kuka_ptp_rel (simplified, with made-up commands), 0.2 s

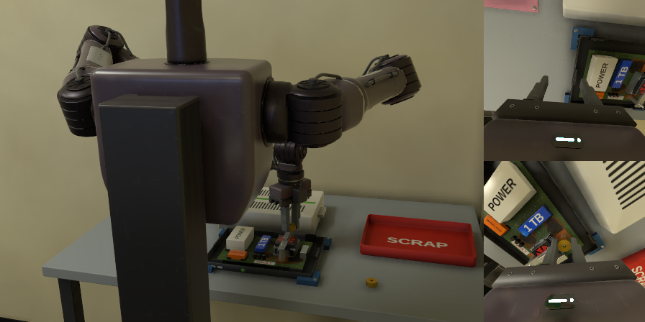R joints 96 29 -117 104 -66 -1 107, 433 -109 911, 0 0 -100, 84 -54 0, 24. L joints 111 26 -129 116 -56 5 -6, 400 113 938, 0 0 -100, -1 -100 0, 64. Torso joints 794. Base. Camera -855 -374 1503, 91 28 -30, 28 -96 -3

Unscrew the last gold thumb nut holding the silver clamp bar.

R: PTP_REL {A1 3.23, A2 -1.46, A3 -3.88, A4 0.68, A5 3.10, A6 1.94, A7 -22.09}
R: GRIP(14.7)
L: PTP_REL {A1 0.18, A2 0.08, A3 0.08, A4 0.09, A5 -0.10, A6 0.16, A7 0.01}
SET_torso({t1 -1.4})
